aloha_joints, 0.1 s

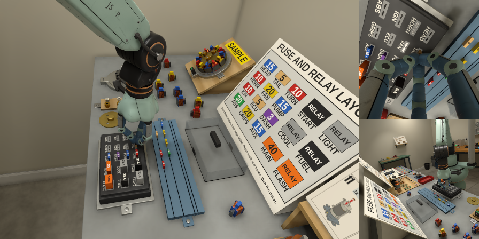R joints -32 25 106 -3 45 39, 375 254 68, -6 1 -100, 99 -9 -7, 0, tips 0 -7 148, 6 4 146, -7 3 146. Torso joints 270. Base. Camera 311 -172 520, 29 69 -66, 95 -31 9
[-0.557, 0.440, 1.854, -0.050, 0.779, 0.684, 0.00, 0.000, -0.007, 0.148, 0.006, 0.004, 0.146, -0.007, 0.003, 0.146, 0.270, 0.000, 0.000, 0.000]

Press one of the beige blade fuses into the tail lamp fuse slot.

[-0.556, 0.460, 1.857, -0.052, 0.760, 0.684, 0.00, 0.000, -0.001, 0.145, 0.001, 0.001, 0.144, -0.002, 0.000, 0.144, 0.270, 0.000, 0.000, 0.000]
